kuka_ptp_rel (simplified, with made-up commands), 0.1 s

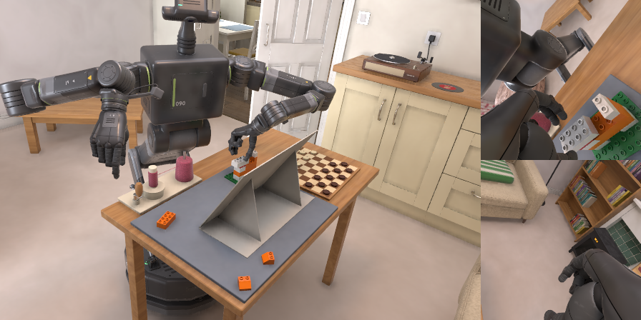R joints 100 69 -70 120 66 -98 70, 468 -337 293, -1 0 -100, 91 -42 -1, 29, tips 15 16 124, 15 77 126, 6 43 74, -10 40 66, -21 39 59. L joints 78 58 -82 133 114 -78 -97, 242 142 124, 8 -24 -97, 95 30 0, 46, tips 15 -16 124, 24 -76 125, 6 -76 125, -10 -41 61, -21 -40 55. Torso joints 206. Base. Camera 1300 -480 785, -75 44 -49, 47 88 8

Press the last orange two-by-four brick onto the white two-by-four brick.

R: GRIP(29.3)
L: PTP_REL {A1 1.65, A2 -4.05, A3 0.87, A4 -1.73, A5 1.02, A6 -0.12, A7 3.98}
L: GRIP(45.7)
